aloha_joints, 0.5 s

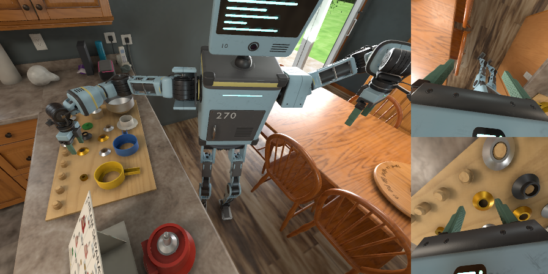R joints 119 119 -109 75 -99 86 51, 98 -785 59, 1 0 -100, -100 4 -1, 68. L joints 17 116 23 115 128 -104 63, 271 403 388, 0 0 -100, 49 -87 0, 110. Torso joints 513. Base. Camera 801 -232 797, -72 9 -69, 7 100 6
[0.296, 2.025, 0.393, 2.015, 2.228, -1.815, 1.094, 1.00, 2.073, 2.068, -1.899, 1.310, -1.723, 1.502, 0.887, 0.62, 0.513, 0.000, 0.000, 0.000]

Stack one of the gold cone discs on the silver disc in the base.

[0.294, 2.027, 0.394, 2.014, 2.229, -1.814, 1.093, 1.00, 2.075, 2.095, -1.975, 1.333, -1.716, 1.428, 0.896, 0.62, 0.513, 0.000, 0.000, 0.000]
